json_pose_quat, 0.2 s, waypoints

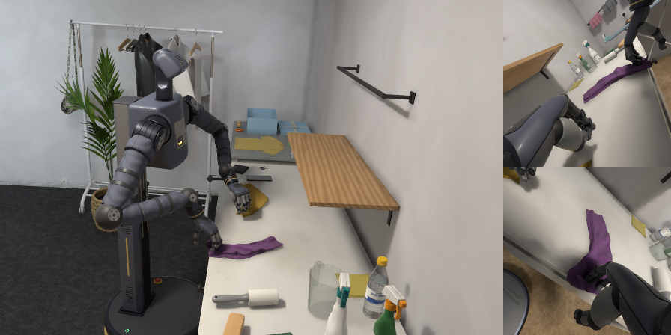R 293 -234 134, -19 -4 -98, 97 16 -19, 57, tips 15 15 124, 21 86 125, 4 87 124, -12 80 122, -27 82 109. L 381 57 158, 27 -29 -92, -62 68 -39, 0, tips 11 -42 121, 22 -48 125, 3 -51 126, -13 -51 122, -27 -53 109. Base. Camera 683 -1699 1042, -14 93 -35, 98 17 6
{"right": {"position": [0.293, -0.234, 0.134], "rotation": [0.059, -0.643, -0.760, 0.077], "gripper": 0.057, "thumb": [0.015, 0.015, 0.124], "index": [0.021, 0.086, 0.125], "middle": [0.004, 0.087, 0.124], "ring": [-0.012, 0.080, 0.122], "little": [-0.027, 0.082, 0.109]}, "left": {"position": [0.381, 0.057, 0.158], "rotation": [0.072, -0.355, 0.913, -0.188], "gripper": 0.000, "thumb": [0.011, -0.042, 0.121], "index": [0.022, -0.048, 0.125], "middle": [0.003, -0.051, 0.126], "ring": [-0.013, -0.051, 0.122], "little": [-0.027, -0.053, 0.109]}, "base": [0.000, 0.000, 0.000]}

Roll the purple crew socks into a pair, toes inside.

{"right": {"position": [0.291, -0.234, 0.126], "rotation": [0.015, -0.642, -0.767, 0.018], "gripper": 0.055, "thumb": [0.015, 0.021, 0.124], "index": [0.021, 0.083, 0.125], "middle": [0.005, 0.090, 0.126], "ring": [-0.012, 0.079, 0.122]}, "left": {"thumb": [0.012, -0.044, 0.122], "middle": [0.004, -0.049, 0.125]}}
